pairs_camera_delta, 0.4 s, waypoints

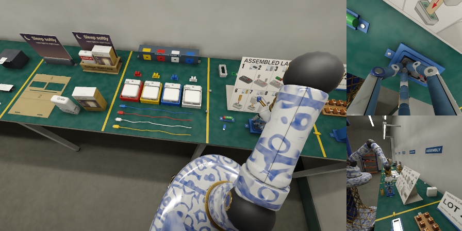R 460 46 821, -1 48 88, 99 11 -5, 9, tips 0 -12 147, 12 7 146, -10 6 146. Base. Camera 788, 0 -47 -88

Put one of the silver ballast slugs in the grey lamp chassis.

position x=+0 y=+0 z=+0 grip=+6 thumb thumb_x=+0 thumb_y=-3 thumb_z=+0 index index_x=+3 index_y=+2 index_z=+0 middle middle_x=-3 middle_y=+1 middle_z=+0 | base forward=+0 left=+0 turn_left=+0.0
